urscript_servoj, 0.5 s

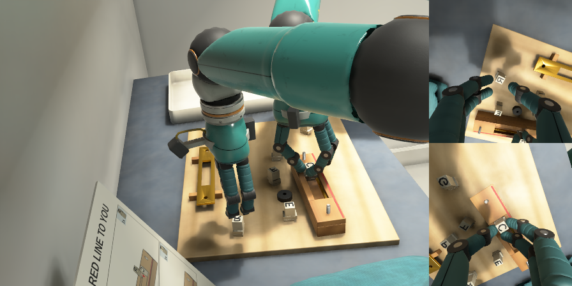R joints 132 47 -94 103 -70 78 98, 446 -25 63, -8 -2 -100, -95 31 7, 8, tips 0 -13 146, 12 17 148, -12 7 145. L joints 133 50 -100 85 -69 77 -11, 565 85 79, 0 0 -100, 35 -94 0, 24, tips 0 21 146, 12 -20 146, -12 -20 146. Torso joints 363. Base. Camera 485 659 526, 15 -85 -51, -99 -10 -11
servoj([2.2997, 0.8159, -1.6346, 1.8021, -1.2204, 1.3527, 1.7120]) # right
rq_move(240) # right
set_thumb([0.000, -0.013, 0.146]) # right
set_index([0.012, 0.017, 0.148]) # right
set_middle([-0.012, 0.007, 0.145]) # right
servoj([2.3225, 0.8708, -1.7431, 1.4795, -1.2004, 1.3428, -0.1945]) # left
rq_move(206) # left
set_thumb([0.000, 0.021, 0.146]) # left
set_index([0.012, -0.020, 0.146]) # left
set_middle([-0.012, -0.020, 0.146]) # left
set_torso([0.363])
set_base([0.000, 0.000, 0.0000])

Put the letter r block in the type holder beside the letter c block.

servoj([2.3256, 0.8878, -1.6225, 1.8470, -1.1972, 1.3671, 1.7628]) # right
rq_move(207) # right
set_thumb([0.000, -0.021, 0.146]) # right
set_index([0.012, 0.021, 0.147]) # right
set_middle([-0.012, 0.020, 0.146]) # right
servoj([2.3270, 0.8620, -1.7485, 1.4894, -1.1987, 1.3336, -0.1780]) # left
rq_move(207) # left
set_base([0.000, 0.000, -0.0001])
